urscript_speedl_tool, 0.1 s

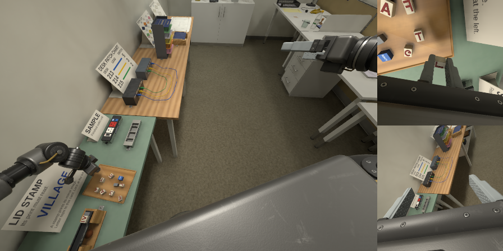R 314 205 419, -46 36 81, 87 37 33, 110. L -497 761 283, -11 98 16, -81 -18 55, 21. Camera 845, 0 80 60, 100 0 0

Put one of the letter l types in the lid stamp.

speedl(in_tool([0.000, 0.000, 0.001, 0.00, 0.00, 0.00]), a=5) # right
rq_move(0) # right
speedl(in_tool([0.121, -0.072, -0.154, -0.62, -0.22, -0.34]), a=5) # left
rq_move(215) # left
